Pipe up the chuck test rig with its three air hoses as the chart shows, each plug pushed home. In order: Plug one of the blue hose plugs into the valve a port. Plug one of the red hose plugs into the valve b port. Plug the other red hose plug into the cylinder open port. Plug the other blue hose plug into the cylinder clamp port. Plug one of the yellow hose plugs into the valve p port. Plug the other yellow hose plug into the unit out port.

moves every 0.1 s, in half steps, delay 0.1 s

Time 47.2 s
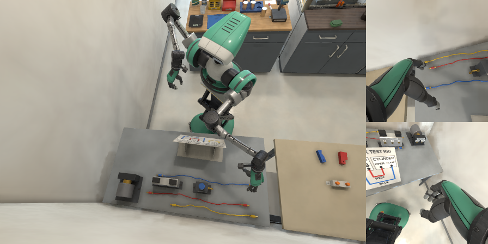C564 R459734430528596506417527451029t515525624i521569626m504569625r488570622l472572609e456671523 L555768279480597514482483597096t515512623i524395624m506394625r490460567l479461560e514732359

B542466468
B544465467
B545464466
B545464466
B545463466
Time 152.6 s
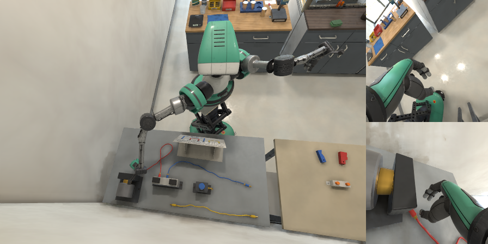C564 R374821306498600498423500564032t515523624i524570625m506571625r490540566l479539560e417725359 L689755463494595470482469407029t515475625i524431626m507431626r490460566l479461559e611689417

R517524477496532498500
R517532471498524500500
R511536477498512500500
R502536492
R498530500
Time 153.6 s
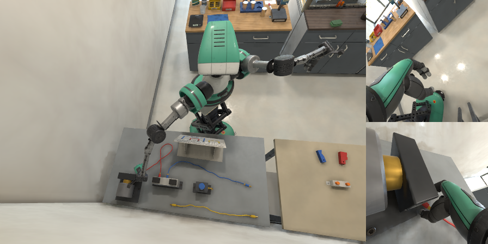C564 R378833301499600496438503579032t515523624i524570625m506571625r490540566l479539560e429734342 L689755463494595470482469407029t515475625i524431626m507431626r490460566l479461559e611689417

hold
hold
R500500502
hold
R500500502
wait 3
R500504500
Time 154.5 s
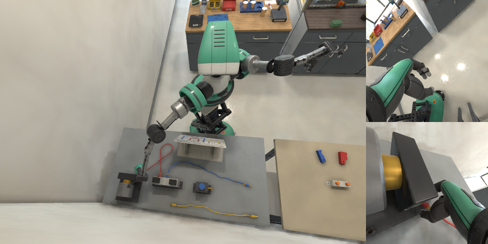C564 R378833301499600496438503579032t515523624i524570625m506570625r490540566l479539560e429734342 L689755463494595470482469407029t515475625i524431626m507431626r490460566l479461559e611689417

R500506500
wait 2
Rm501501501
hold
Rt500503500i500497500m500499501
Rt500505500i500495500m500496501
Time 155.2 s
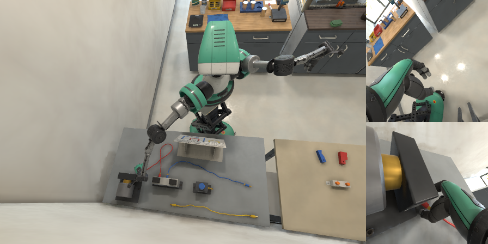C564 R378833301498600496438502579032t515523624i524570625m507569625r490540566l479539560e430735342 L689755463494595470482469407029t515475625i524431626m507431626r490460566l479461559e611689417

Rt500505500
R502504498t500505500i500495500m500496500
Rt500504500i500495500m500495500
Rt500504500i500495500
Rt500504500i500495500m500496501
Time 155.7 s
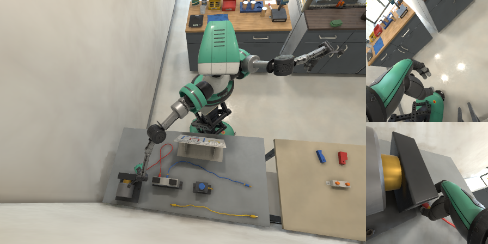C564 R378833301498600496438502579018t515530624i524563626m506564625r490540566l479539560e430735342 L689755463494595470482469407029t515475625i524431626m507431626r490460566l479461559e611689417

Rt500505500i500494500m500496501
Rt500499500i499499500m500496501
Rm500495500
Rt500499499m500494500
Rt500504499i500497499m500499500
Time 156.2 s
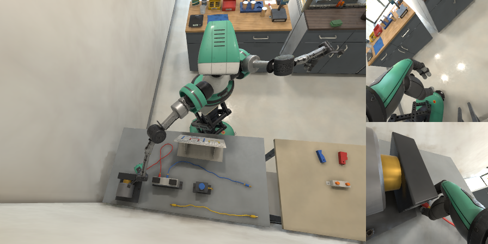C564 R378833301498600496438502579015t515530625i524561626m506558625r490540566l479539560e430735342 L689755463494595470482469407029t515475625i524431626m507431626r490460566l479461559e611689417

Rt500509498i500495499r500500499l500501499
Rt501514496i499493498m500499498r500500497l500500498
Rt501515496m500496498l501500497
Rt501513497i499493498r500500497l501500497
R502502500m499495498r500500497
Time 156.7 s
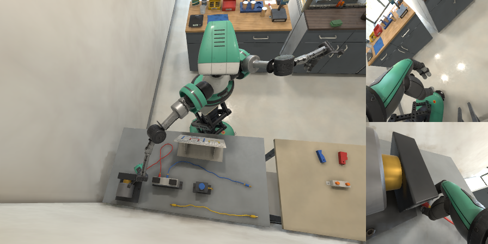C564 R378833301498600496438502579011t515533624i524560626m507558625r490540563l479539557e430735342 L689755463494595470482469407029t515475625i524431626m507431626r490460566l479461559e611689417

R502496500r500500497l501500497
R502488500
R500484502500498500500r500500497l500500498
R498482506500496500500
R497478512500492500500r500501497l500501498e475476523
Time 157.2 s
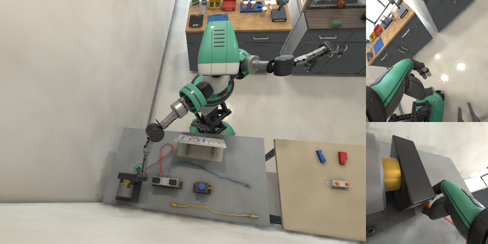C564 R378831301499600496437502578011t514533625i524559626m506558625r490540559l479539554e428733344 L689755463494595470482469407029t515475625i524431626m507431626r490460566l479461559e611689417

R497474514500488502500e471468531
R493476518500482506500
R493484520498474508500r500501499l500501499
R491488520496468510500
R491490520496466510500
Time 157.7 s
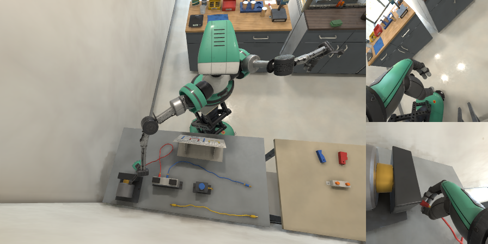C564 R376825305495600495425500566011t514533625i524559626m506558625r490541557l479540552e420726353 L689755463494595470482469407029t515475625i524431626m507431626r490460566l479461559e612689417

R491492522496466510500t502512497r499501499l500501499
R489492525494464510500
R489496525494464510500
R489498525494464510500
R491502524492466508500
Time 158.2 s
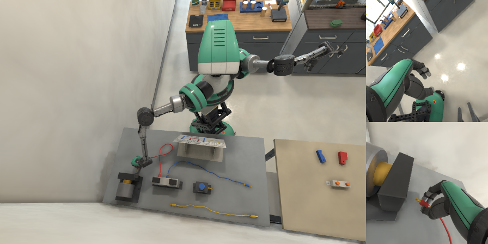C564 R373824311488598488408493539011t515533625i524560626m506558625r490542556l478542551e415718364 L689755463494595470482469407029t515475625i524431626m507431626r490460566l479461559e611689417

R491502524492468508500e491482532
R493502520494474506500
R495502514496482504500
R496500508
R498500502500498500500
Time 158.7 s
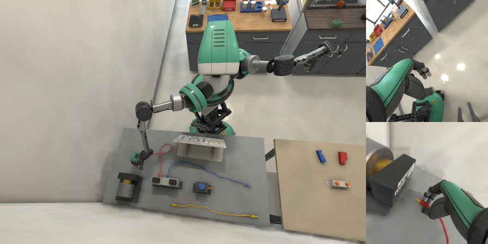C564 R371824315486597480402489518011t515533625i524560626m506558625r490542556l478542551e414713371 L689755463494595470482469407029t515475625i524431626m507431626r490460566l479461559e611689417

R500500500
hold
Rt501512496i498492497r500501500
hold
hold
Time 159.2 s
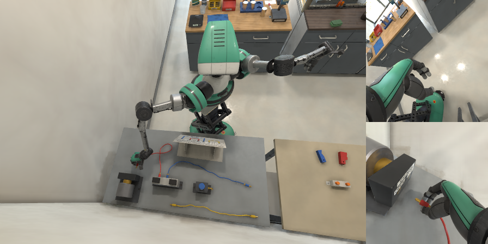C564 R371824316486597479402489517011t516533625i524559626m506557625r490542556l478542551e414713371 L689755463494595470482469407029t515475625i524431626m507431626r490460566l479461559e611689417

hold
hold
hold
hold
hold
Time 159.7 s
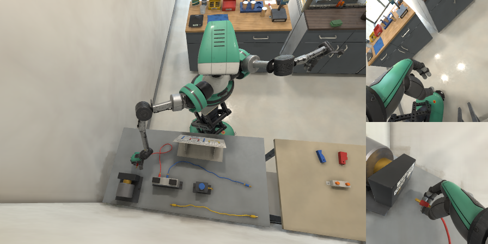C564 R371824316486597479402489517011t516533625i523559625m506557625r490543556l478542551e414713371 L689755463494595470482469407029t515475625i524431626m507431626r490460566l479461559e611689417

Rt500512497m500497499
hold
hold
hold
hold
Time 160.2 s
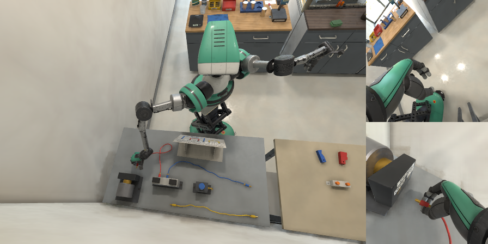C564 R371824316486597479402489517011t515533625i523559625m506558625r490543556l478542551e414713371 L689755463494595470482469407029t515475625i524431626m507431626r490460566l479461559e611689417

hold
hold
hold
hold
hold
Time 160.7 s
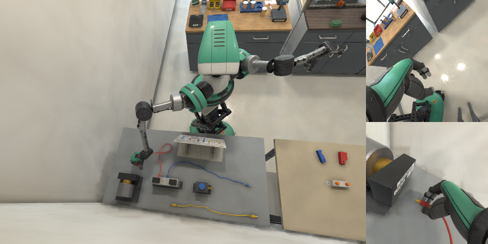C564 R371824316486597479402489517010t515533625i523559625m506558625r490543556l478542551e414713371 L689755463494595470482469407029t515475625i524431626m507431626r490460566l479461559e611689417

hold
hold
hold
hold
hold
